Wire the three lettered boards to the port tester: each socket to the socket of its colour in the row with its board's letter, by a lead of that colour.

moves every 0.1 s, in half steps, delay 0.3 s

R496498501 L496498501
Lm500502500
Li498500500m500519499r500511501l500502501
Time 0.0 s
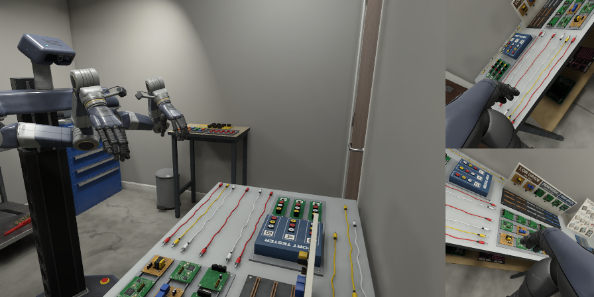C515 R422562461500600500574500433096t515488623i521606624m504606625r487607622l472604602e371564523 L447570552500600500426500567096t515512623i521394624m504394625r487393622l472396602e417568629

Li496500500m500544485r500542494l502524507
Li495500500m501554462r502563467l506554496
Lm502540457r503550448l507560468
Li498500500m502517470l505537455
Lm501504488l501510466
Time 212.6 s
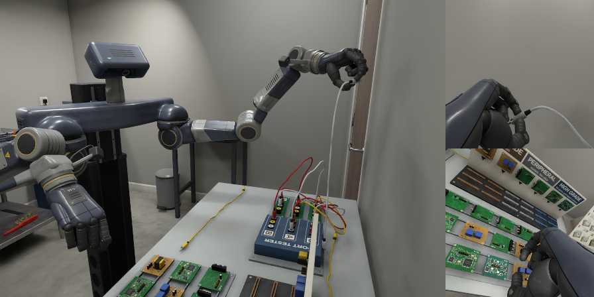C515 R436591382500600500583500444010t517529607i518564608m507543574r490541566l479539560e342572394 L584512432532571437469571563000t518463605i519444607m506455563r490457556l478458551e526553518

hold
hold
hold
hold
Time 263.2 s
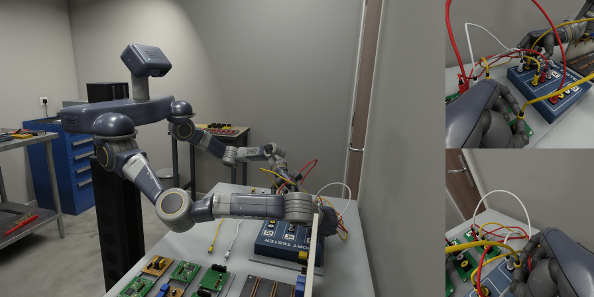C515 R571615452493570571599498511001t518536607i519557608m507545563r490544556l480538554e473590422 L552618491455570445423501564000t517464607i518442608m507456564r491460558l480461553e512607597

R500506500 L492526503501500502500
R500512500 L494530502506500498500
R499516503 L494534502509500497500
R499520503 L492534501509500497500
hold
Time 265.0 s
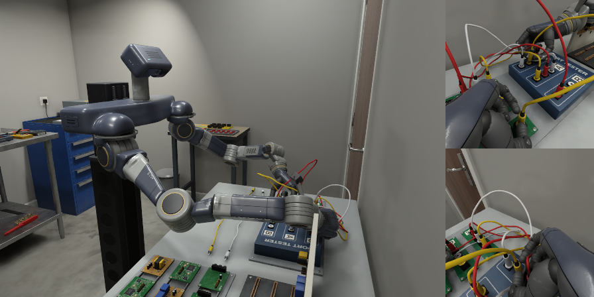C515 R572617452493570571599498512008t517530606i518563607m507542571r490540565l479539558e473591423 L553621491459577451423500564009t518471606i518436607m507457568r490460564l479461558e513605597

R497492503480498497500t503517493i504481491m501500497r500500497l500500498 L495492498511504490500m500499506l500499500
R496486501466498495500t503519491i504481489m500500497r500500497l501500497 L492490496519508481500m500500502r500500501l501501497
R496484501456496495500t502513495i501489495m500500497r500500497 L490486497527510473500r500500499
R497478503447496494500t502509497i500492497m500500497r500500497l501501497e503454484 L492482496533510467500m500500498r500500496
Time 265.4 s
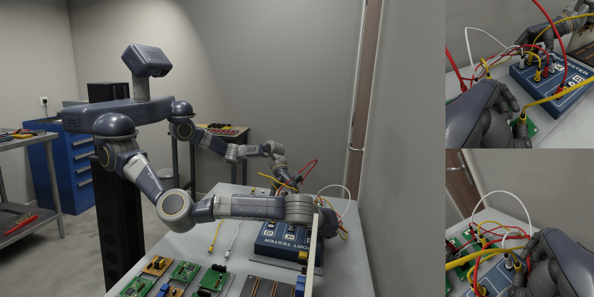C515 R572617452493572569599498512007t517531605i518563607m506543574r490541566l479539559e473591422 L553619491461579453423500564010t517470606i518435607m506456580r490459570l478460563e515602597

R498478505442496493500t501505498i501495499m500500497r500500497e506448487 L493482498536512464500m500501497r500500498l500500499
R498480505444496492500t500501499i500498500m500500497r500500497l500500498e508450493 L496484499534512464500m500501494r500500498
R498482507449496493500t500499500i500500501m500500497r500501497l500500498 L496486499533510469500m500501495r500500498
R498486507458498496500m500500497l500501499 L496488499525508476500m500500497
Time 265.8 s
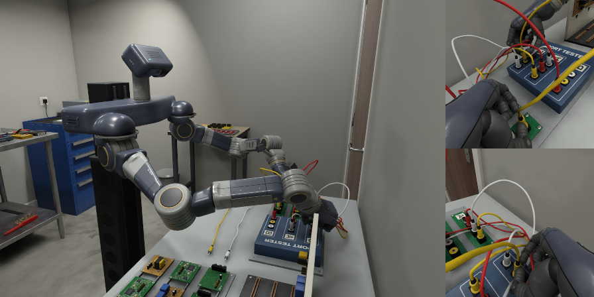C515 R572615451495590543599499515000t517537605i519558606m506543570r490540562l479539555e472584419 L553618491474593472428501570009t518470606i518436607m506455581r490459569l479461560e521593595

R498490507471498498500t500494502i499506502m500500505r500500505l500500505 L496492501517506483500m500500498
R497498503485498499500t500493502i498509501m500501508r500499506l500499506 L498496501509502490500m500500499
Rt500495501i498508500m500501509
Ri499506499r500500502
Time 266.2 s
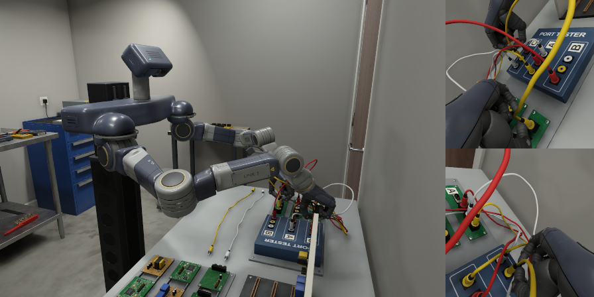C515 R572612450499600507599500517000t517537605i519557607m506543567r490541558l479540553e473575418 L553615491495600496434500575008t518470606i518436607m506456575r490460567l479461560e526581590

Rt500499500i500501500m500500502r500500502l500500501
Rt500499500i500498500m500500499
Ri500497500m500500498
R496500499t500499500 L498500501
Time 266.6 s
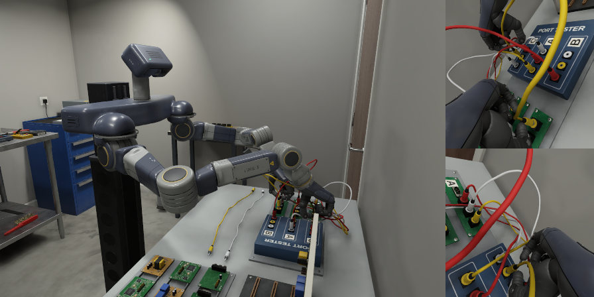C515 R572612450499600500598501518009t517531606i517566608m506544576r490540564l479539558e474573418 L553614492500600501435499576008t518470606i518436607m506456574r490460567l479461560e527579588

Rm500500499
Ri500499500
L496500499
Rt501499500m500500499
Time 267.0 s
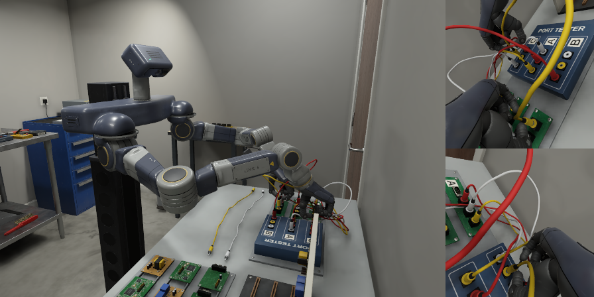C515 R572612450499600500598501518009t517530606i518564608m506544575r490540566l478539559e474574418 L553615492500600500435499576008t518470606i518436607m506456574r490460567l479461560e527579588

L498500501
R496500501499500498500t500504500i500495500 L499502503t500495500i501504500
R495500504i501495500 L497504503499502498500
R496500506499500498500i501495500 Li500504500
Rt500502500i501495500m500500501 Li500504500
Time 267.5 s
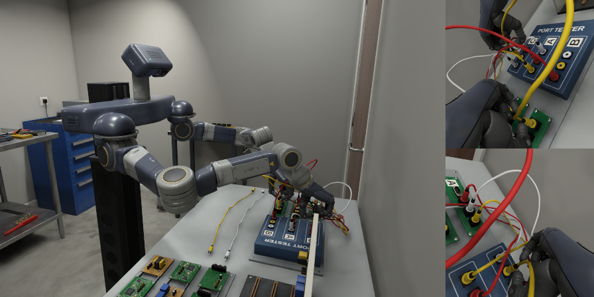C515 R571612450499600500598501518009t518530606i518564608m506544574r490540566l478539559e474574418 L553615492500600500435499576008t518470606i518436607m506456574r490460567l479461560e527579588

Rt500502500i500495500 Lt500499500i500504500
Rt500502500i500495500 Lt500499500i501505500
R499500498t500503500i500495500 L498502501t500498500i501505500
R499504496t500503500i500499500 L500504500t500497500i500505500
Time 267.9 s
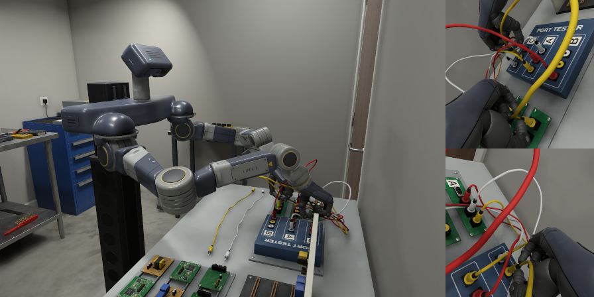C515 R571612451500600500598500518002t517534606i519558608m506544574r490540566l478539559e473574417 L553615492500600500436500576001t518465606i518441608m506456574r490460567l479461560e527580589

R499510496t500501499i500498498m500500499 L500510500t500501500i499500500
R497520497t501504498i501495497m500500497r500500498l501501498 L500520500t500498498i500503498m500500499r500500498l500500499e499504503
R497526499t501504497i501494497r500500497 L498526501t501495497i501505497m500500497r500500497l500500497
R497532499m500500497l501500497 L498530501t501495498i501504499r500500497l501500497
